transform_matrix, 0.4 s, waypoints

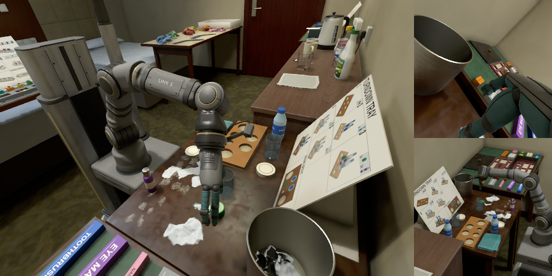R 554 -156 127, 10 -11 -99, 29 -95 13, 74, tips 13 -4 104, 17 81 107, 3 83 105. Base. Camera 687 -379 481, -44 69 -58, 86 50 -7
matrix: 0.951 0.292 0.098 0.554 0.302 -0.947 -0.106 -0.156 0.062 0.130 -0.990 0.127; gripper: 0.074; thumb: 0.013 -0.004 0.104; index: 0.017 0.081 0.107; middle: 0.003 0.083 0.105
base: 0.000 0.000 0.000

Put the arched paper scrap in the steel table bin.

matrix: 0.998 0.058 0.001 0.484 0.058 -0.998 -0.001 -0.147 0.001 0.001 -1.000 0.031; thumb: 0.013 -0.004 0.105; index: 0.018 0.085 0.105; middle: 0.003 0.082 0.105
